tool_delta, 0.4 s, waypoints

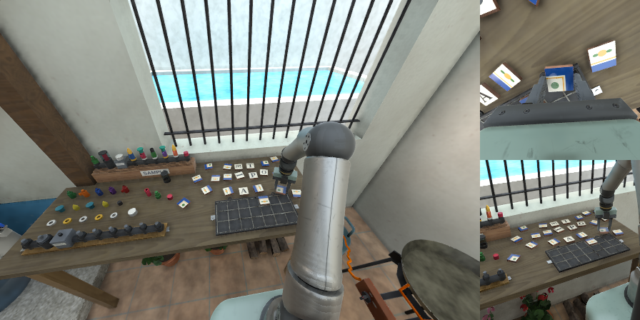R 222 652 573, 0 100 0, 95 0 -30, 49. Camera 704, 0 63 78, 100 0 0

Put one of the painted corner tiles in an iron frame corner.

R473521511500499450489
